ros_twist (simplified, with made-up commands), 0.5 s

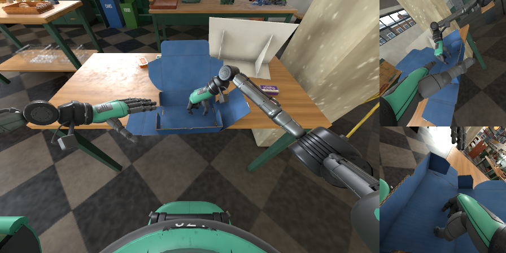R 538 -39 819, 0 -3 -100, 11 99 -3, 28, tips 15 17 125, 15 77 125, 6 43 74, -10 40 66, -22 39 59. L 410 201 892, 16 -21 -96, -57 78 -26, 90, tips 113 -43 67, 27 -144 97, 4 -154 101, -18 -145 97, -40 -121 88. Base. Head 0 46. Camera 139 -1 1264, 58 0 -81, 0 -100 0

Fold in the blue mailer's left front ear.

right_twist: {linear: {x: 0.000, y: 0.000, z: 0.000}, angular: {x: 0.00, y: 0.00, z: 0.00}}
right_gripper: {position: 0.036}
right_thumb: {thumb_x: 0.000, thumb_y: 0.000, thumb_z: 0.000}
right_index: {index_x: 0.000, index_y: 0.000, index_z: 0.000}
right_middle: {middle_x: 0.000, middle_y: 0.000, middle_z: 0.000}
right_ring: {ring_x: 0.000, ring_y: 0.000, ring_z: 0.000}
right_little: {little_x: 0.000, little_y: 0.000, little_z: 0.000}
left_twist: {linear: {x: 0.201, y: -0.053, z: -0.018}, angular: {x: -0.04, y: -0.04, z: 0.69}}
left_gripper: {position: 0.096}
left_thumb: {thumb_x: 0.010, thumb_y: 0.052, thumb_z: -0.023}
left_index: {index_x: 0.000, index_y: 0.000, index_z: 0.000}
left_middle: {middle_x: 0.000, middle_y: 0.000, middle_z: 0.000}
left_ring: {ring_x: 0.000, ring_y: 0.000, ring_z: 0.000}
left_little: {little_x: 0.000, little_y: 0.000, little_z: 0.000}
cmd_vel: {linear: {x: 0.000, y: 0.000}, angular: {z: 0.000}}
head: {pan: 0.00, tilt: 0.00}
